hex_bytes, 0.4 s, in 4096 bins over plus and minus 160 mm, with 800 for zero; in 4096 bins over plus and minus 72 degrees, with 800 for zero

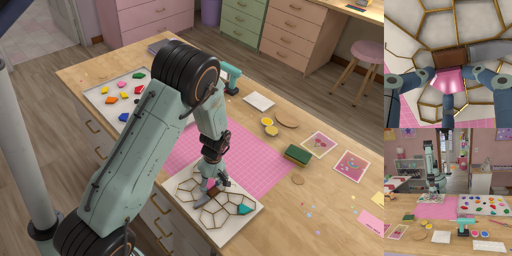R 84 861 569, 0 100 2, -100 0 0, 44, tips 0 -29 146, 26 15 146, -26 15 146. Base. Camera 891, 2 71 70, 100 -2 0

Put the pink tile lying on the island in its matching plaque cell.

7FB7FF6E380080080080880074980188D85380277484C801800800800
